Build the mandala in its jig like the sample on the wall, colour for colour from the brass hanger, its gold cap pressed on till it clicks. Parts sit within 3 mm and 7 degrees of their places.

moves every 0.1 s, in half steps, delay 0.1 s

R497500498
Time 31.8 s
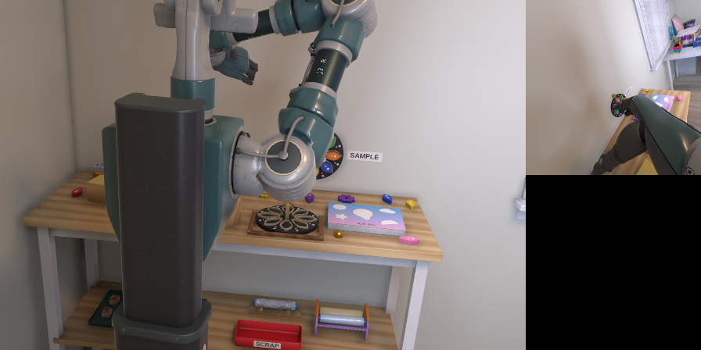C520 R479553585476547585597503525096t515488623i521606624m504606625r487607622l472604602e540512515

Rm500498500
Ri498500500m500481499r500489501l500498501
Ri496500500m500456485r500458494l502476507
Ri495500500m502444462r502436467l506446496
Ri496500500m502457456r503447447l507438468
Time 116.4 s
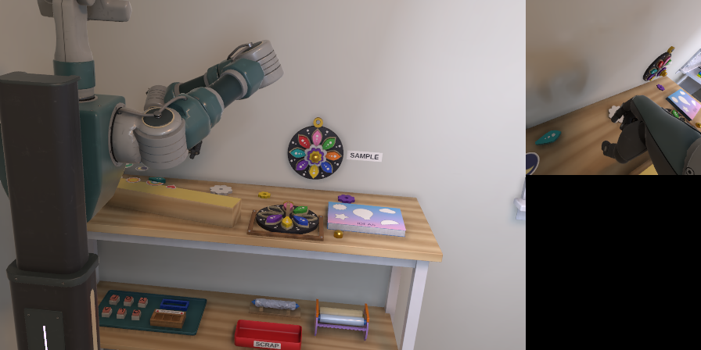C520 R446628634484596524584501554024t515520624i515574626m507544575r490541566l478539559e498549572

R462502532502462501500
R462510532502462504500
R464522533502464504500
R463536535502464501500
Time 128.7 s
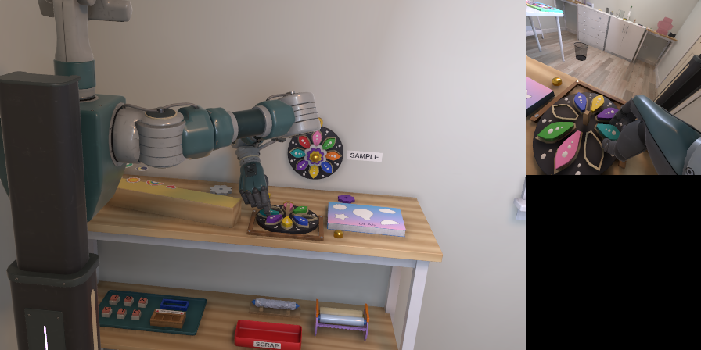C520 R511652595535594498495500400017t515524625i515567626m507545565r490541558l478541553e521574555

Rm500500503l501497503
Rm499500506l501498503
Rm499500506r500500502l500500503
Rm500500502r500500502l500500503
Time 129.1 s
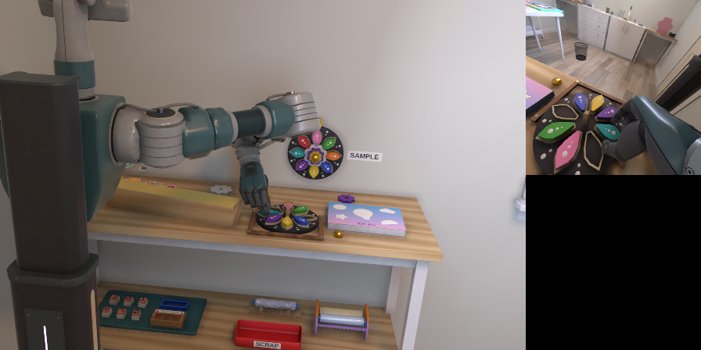C520 R510652595535594498495500400020t515522624i515570625m506544570r490541562l479539556e521574555

Rm500500502r500500502l500500502
Rr500500502
Rr500500502l501500501
R497498498m500500501
R491498499m500500501
R488492499t501497499i499502500r500500501
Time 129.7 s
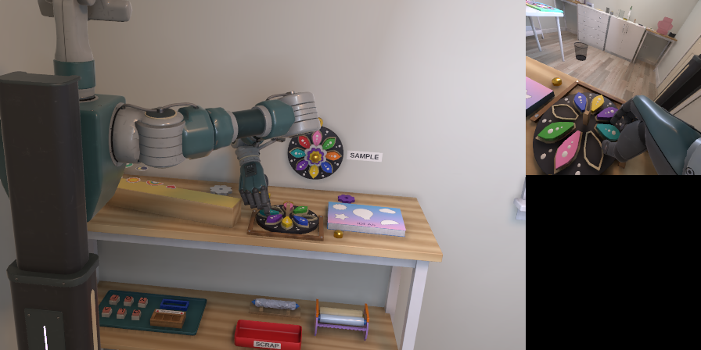C520 R510652595535594498495500400020t515521625i515570625m506543573r490541565l479539559e521574555

R488482499t501500500
R490472500t500502500i500501500
R494466498e501480496
R493464500502502501500t499497500i500505500
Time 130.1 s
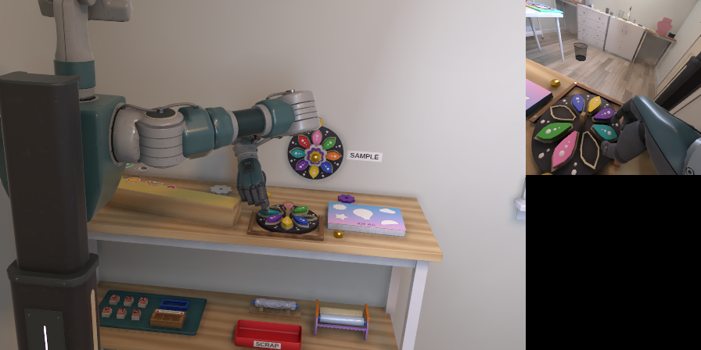C520 R509649595535594499495500400022t515520624i515572625m506543574r490541566l479539559e521573555

R485464504506506505500t500496500
R469464512512514511500
R449458523517518514500
R431458531520520517500
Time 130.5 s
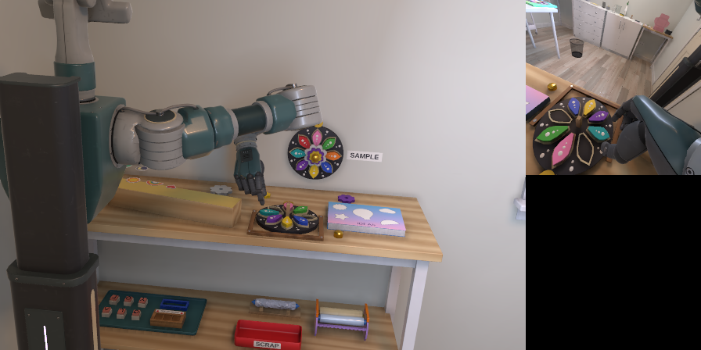C520 R505641596531595501489505401027t515518624i515576625m506543574r490541566l479539559e522569553

R416470538522522518500
R409484541520522520500
R406494541520520520500
R405498543520520520500e481500526
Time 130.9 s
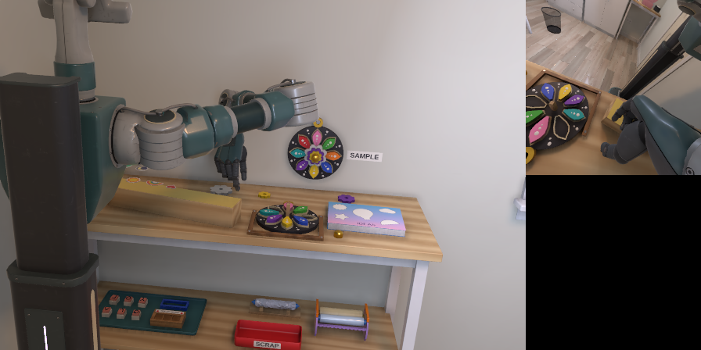C520 R488635605519597512473517405028t515517624i515577625m506543574r490541566l479539559e520568556

R405500543518520520500e480502528
R405500543518520520500e479504526
R406500541516520519500
R405498543516520519500
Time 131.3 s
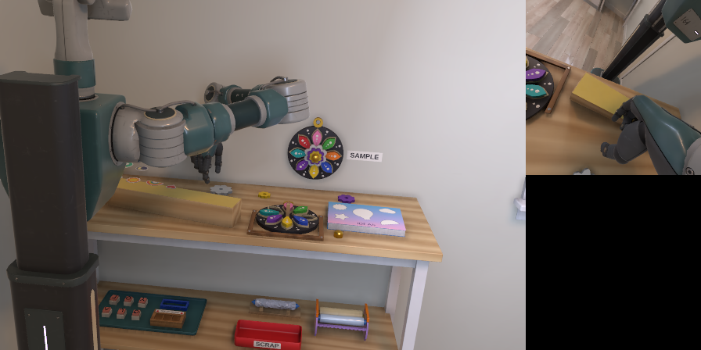C520 R467635615508597523456524413028t515517624i515577625m506543574r490541566l479539559e515568562

R405500543513520519500
R405502543512520518500
R405502543510520517500
R404500544510520517500
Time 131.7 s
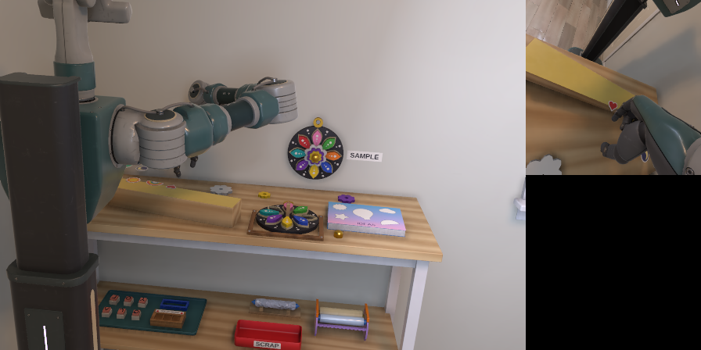C520 R447635624499595531440525424028t515517624i515577625m506543574r490541566l479539559e509570569

R404500544508520516500
R404500544507520515500
R404500544503522512500
R404502544502522511500
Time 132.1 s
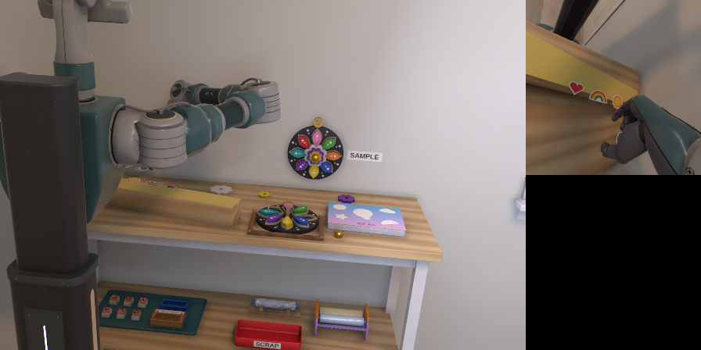C520 R426634634493593537427521435028t515517624i515577625m506543574r490541566l479539559e499573577

R404500544502522511500e434508536
R404500544500522510500e429504533
R404500544499522509500
R402502543498522506500
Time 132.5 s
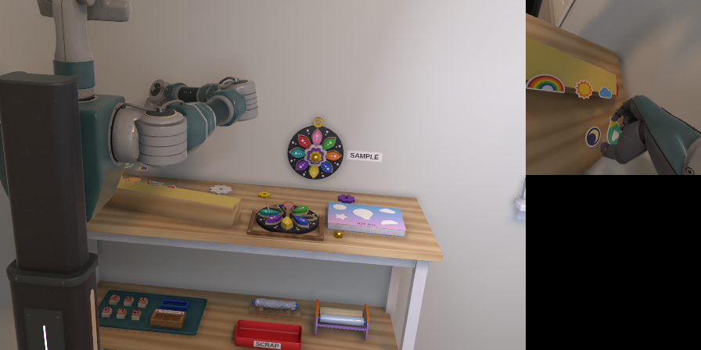C520 R406634644492592538416514448028t515517624i515577625m506543574r490541566l479539559e484574585

R403500546496524505500
R407500544496524505500
R416500538496524502500
R433500531497522500500
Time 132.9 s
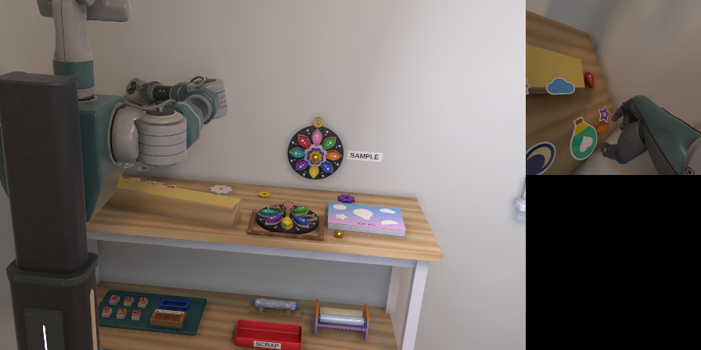C520 R385634654494593536407509463028t515517624i515577625m506543574r490541566l479539559e464576590

R456500520498518499500
R476500510498512499500
R490498503500506500500
hold
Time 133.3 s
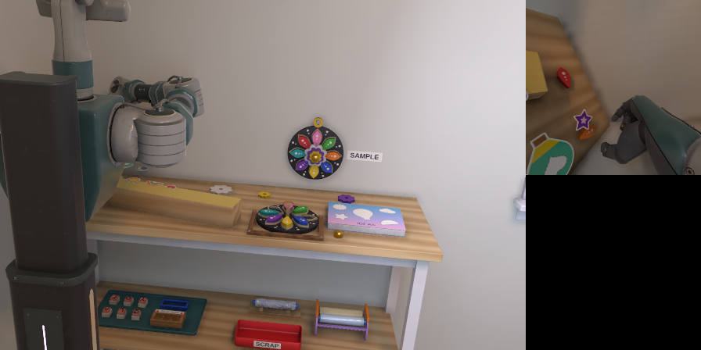C520 R375634659499594533403508476028t515517624i515577625m506543574r490541566l479539559e451576591

hold
hold
R500500497
hold
hold
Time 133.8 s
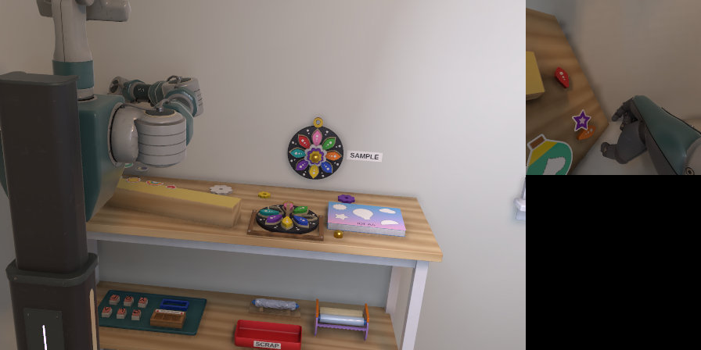C520 R374634659499594534403508476028t515517624i515577625m506543574r490541566l479539559e451576591

hold
hold
R500500497
R500502497
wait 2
R500498497
Rt500499500
R502508501
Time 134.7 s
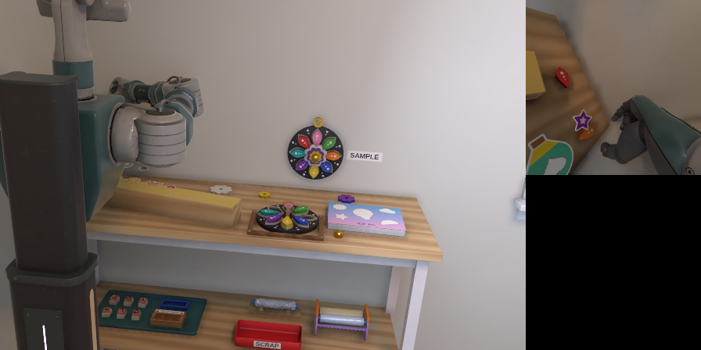C520 R375634659499594534403508476028t515517624i515577625m506543574r490541566l479539559e451576591

R501520506501500498500
R501532506
R499536504e487548498
R500540503e486548499
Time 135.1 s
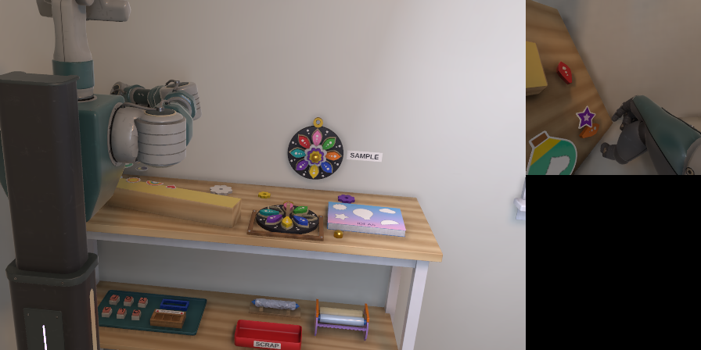C520 R375639661500594534403509476028t515517624i515577625m506543574r490541566l479539559e450579591

R500542500
R498534499
R500528497
R501520498
